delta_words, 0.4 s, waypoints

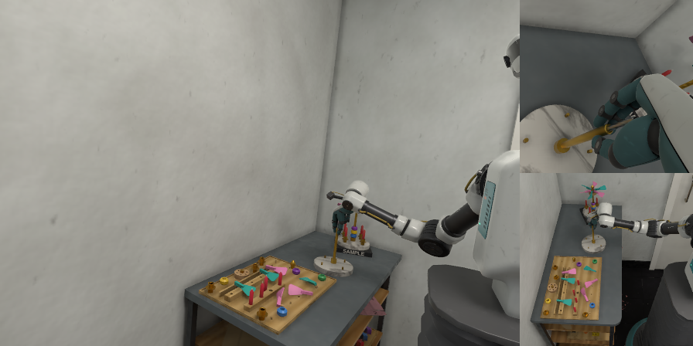R 376 373 1279, 1 100 0, -12 0 99, 8, tips 16 35 124, 23 58 125, 5 58 124, -10 43 56, -22 42 51. Base. Camera 545, 1 12 99, 100 -9 0

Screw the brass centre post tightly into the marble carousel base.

R up 1 near 1 tipnear 1 ccw 45 close 2t500500500i500496498m500501500r500500500l500500500
